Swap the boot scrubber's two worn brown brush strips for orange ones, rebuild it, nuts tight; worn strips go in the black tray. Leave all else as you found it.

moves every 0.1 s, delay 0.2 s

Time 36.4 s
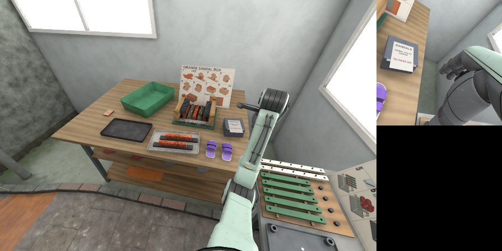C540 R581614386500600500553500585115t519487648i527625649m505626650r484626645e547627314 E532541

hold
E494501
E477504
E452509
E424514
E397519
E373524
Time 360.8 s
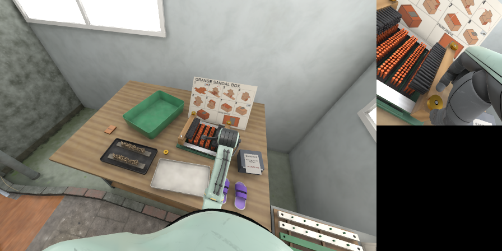C547 R547667375500600500537500593024t513525648i520581650m508554576r487552567e519657276 E528548

R515499518t504508500
R524500508t501510499
R525500494t496509499
R522500483t491507499
R508500477t489499500
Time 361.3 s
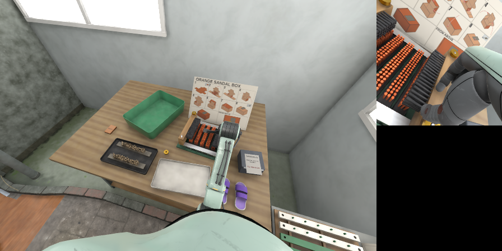C547 R554667382500600500538500592015t528534648i520581650m508554576r487552567e523654282 E528548

R494501476t492495500
R483500484t495492501
R477501494t499491501
R478501506t502493501
R483501516t506495501
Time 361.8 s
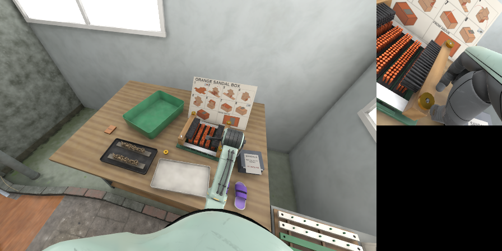C547 R550667374500600500538500593017t511532647i520581650m508554576r487552567e520657276 E528548

R492501524t507500501
R501500527t508506500
R516500521t505510500
R527500510t502509499
R527499492t498507499
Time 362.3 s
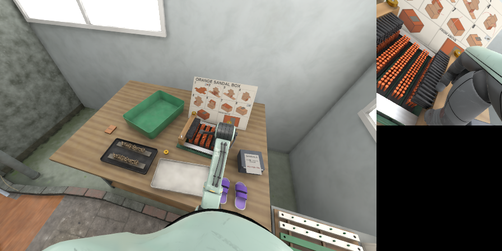C547 R549668384500600499538501593024t523525649i520581650m508554576r487552567e521654283 E528548

R521499479m500500501r500500501
R504500475t497500500i500501500m500499505r500498504
R489500478t498498501m500499507r500498507
R480500486m500500507r500498507
R477501495t502495501m500500503
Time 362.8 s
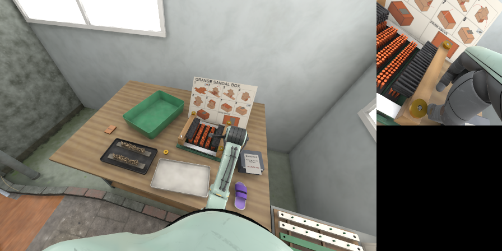C547 R555667376500600500538500593016t519533647i520582650m508553578r487550570e522656280 E528548

R478501506t505496501m500500502
R482500517t507499501m500499502
R492500525t505502500
R501500526t504505500
R503499517t501506499
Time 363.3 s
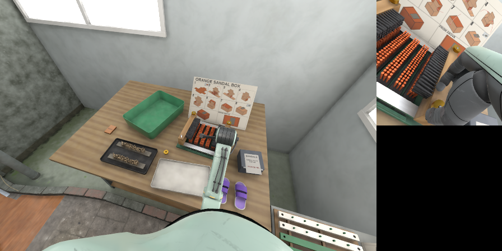C547 R546668379500600500537500593024t521525649i520583650m508552585r487549576e519656280 E528548

R501499505t499503500
Rt498501500m500500502r500499502
R500500499m499500503r500499503
hold
Rt499499500m500500503r500500502
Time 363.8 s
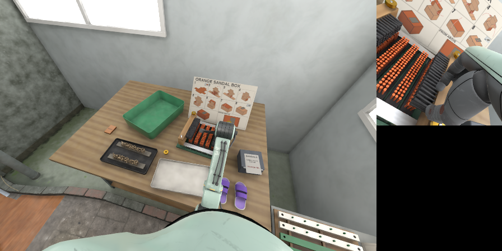C547 R546667383500600500537500593018t521530649i520583650m508552586r487549577e520655283 E528548

hold
R500501500r500500501
hold
hold
hold
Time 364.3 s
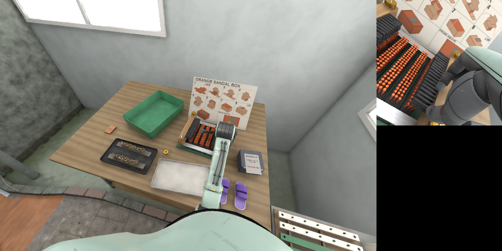C547 R547668383500600500537500593019t520529649i520583650m508552589r487548579e520655283 E528548

R499500501
R497500501500499500500
R492499494500493500500
R488500486500485500500
R490500480500477500500
R495499477500470500500
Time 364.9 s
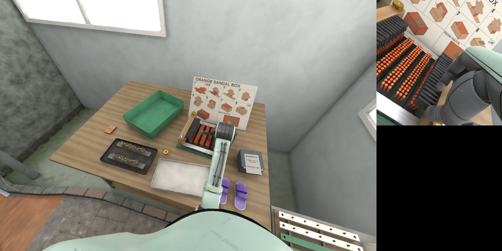C547 R544668382500600500530500595019t520529649i520583650m508552589r487548579e520655282 E528548

R503500479500466500500
R510500484500466501500
R515501492501466502500
R517501499503469502500
R511500501502481501500
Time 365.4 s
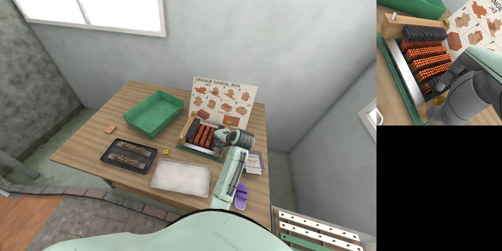C547 R545668372500600501472499596019t520529649i520583650m508552589r487548579e524656277 E528548

R504499501
R500499500500499500500
hold
hold
Rt500503500i500498500
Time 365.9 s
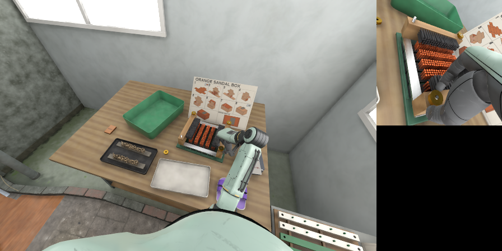C547 R548668372498600503450496586019t520529649i520583650m508552589r487548579e531653282 E528548

R499501500500501500500t500506500i500495500
R499500500500506500500
R499500500500512500500t500505500i501495500
R500500500500517500500t500500499i501495500
R500500500500522500500t501506498i501494498
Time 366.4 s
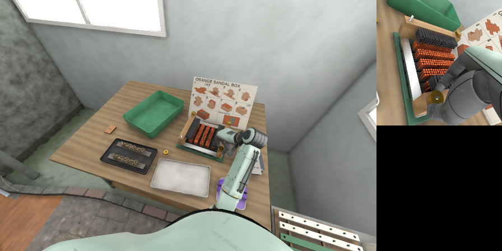C547 R548668372499600503458496591013t519534649i520579650m508552589r487548579e529654280 E528548

R499500500500530500500t502520494i502482494m500500497r500501497
R500500499500537500500t504533489i504471488m500500496r500500496
R500500499500539499500t507536487i505468487
R500499500500537499500m500500496r500500497
R502499499500525499500m500500496r500500497
